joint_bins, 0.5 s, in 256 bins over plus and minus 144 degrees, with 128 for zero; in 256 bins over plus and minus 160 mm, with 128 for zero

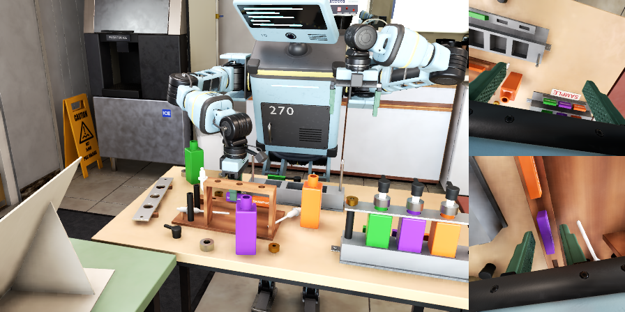R joints 120 22 -102 77 95 -80 149, 583 -116 54, -1 0 -100, 100 -6 -1, 37. L joints 140 44 -83 109 -68 105 -111, 441 201 291, -1 0 -100, 0 100 0, 110. Torso joints 384. Base. Camera 1664 152 576, -91 -23 -34, -24 97 0

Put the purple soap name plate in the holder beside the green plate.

128 128 128 128 128 128 128 0 128 128 128 128 128 128 128 255 128 128 128 128
